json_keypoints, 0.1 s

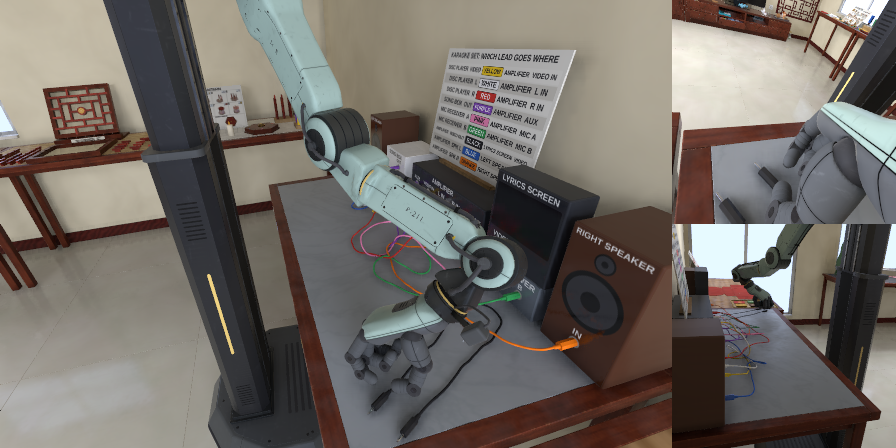R 204 -493 822, -17 -24 -96, -83 56 0, 9, tips 22 36 128, 24 77 130, 8 52 89, -13 48 80. Base. Camera 100 -817 1310, 12 87 -49, 98 -17 -6
{"arm": {"points": [224.3, -463.8, 936.4, 216.1, -500.7, 821.6, 192.0, -484.3, 821.8], "thumb": [22.0, 36.3, 128.4], "index": [23.6, 76.6, 130.4], "middle": [8.1, 52.5, 89.1], "ring": [-13.3, 48.3, 79.7]}, "base": [0.0, 0.0, 0.000]}

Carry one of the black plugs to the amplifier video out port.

{"arm": {"points": [218.9, -471.1, 925.2, 210.8, -508.2, 810.5, 186.9, -491.9, 810.6], "thumb": [22.2, 36.2, 128.2], "index": [23.6, 76.4, 130.3], "middle": [8.1, 52.5, 88.8], "ring": [-13.3, 48.2, 79.8]}}
